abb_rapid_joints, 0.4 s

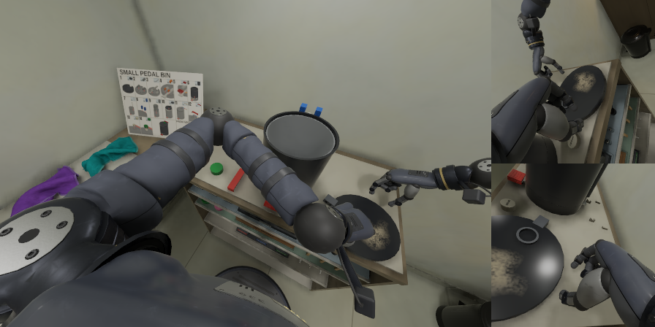R joints 85 57 -100 79 128 -60 -56, 542 -277 53, -19 8 -98, 39 92 0, 28, tips 15 17 124, 15 76 126, 6 44 74, -10 40 66, -22 39 60. L joints 80 5 -95 128 33 -82 74, 327 -141 110, 16 -8 -98, -62 76 -16, 7, tips 15 -31 124, 15 -62 125, 6 -44 74, -10 -40 66, -22 -39 59. Torso joints 679. Base. Camera 120 31 545, 58 26 -78, 41 -91 0
T_ROB_R: MoveAbsJ [84.7,56.7,-99.6,78.8,128.3,-60.5,-55.9], vmax, fine, tool0;
T_ROB_R: g_MoveTo 27.7;
T_ROB_R: Set_thumb [15.5,17.0,124.5];
T_ROB_R: Set_index [15.5,76.0,125.5];
T_ROB_R: Set_middle [6.0,43.6,74.2];
T_ROB_R: Set_ring [-9.8,40.1,66.2];
T_ROB_R: Set_little [-21.6,39.2,59.7];
T_ROB_L: MoveAbsJ [80.2,5.0,-94.8,127.9,33.4,-81.7,74.1], vmax, fine, tool0;
T_ROB_L: g_MoveTo 6.7;
T_ROB_L: Set_thumb [15.3,-31.2,123.9];
T_ROB_L: Set_index [15.4,-61.9,124.9];
T_ROB_L: Set_middle [6.2,-43.9,74.2];
T_ROB_L: Set_ring [-10.0,-40.1,65.9];
T_ROB_L: Set_little [-21.5,-39.3,59.2];
Set_torso [679.4];
Set_base [0.0,0.0,0.0];

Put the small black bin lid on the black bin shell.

T_ROB_R: MoveAbsJ [84.7,56.8,-99.6,78.8,128.2,-60.4,-55.9], vmax, fine, tool0;
T_ROB_R: g_MoveTo 27.9;
T_ROB_R: Set_thumb [15.5,16.1,124.5];
T_ROB_R: Set_index [15.4,76.1,125.5];
T_ROB_R: Set_middle [5.9,43.7,73.7];
T_ROB_R: Set_ring [-9.8,40.9,66.2];
T_ROB_R: Set_little [-21.1,39.2,58.9];
T_ROB_L: MoveAbsJ [66.5,-2.5,-99.6,120.5,17.3,-89.5,77.5], vmax, fine, tool0;
T_ROB_L: Set_thumb [15.4,-31.0,123.9];
T_ROB_L: Set_index [15.2,-61.8,125.0];
T_ROB_L: Set_middle [6.1,-43.7,74.2];
T_ROB_L: Set_ring [-10.2,-40.0,66.1];
T_ROB_L: Set_little [-21.5,-39.3,58.8];
Set_base [-0.1,0.0,0.0];
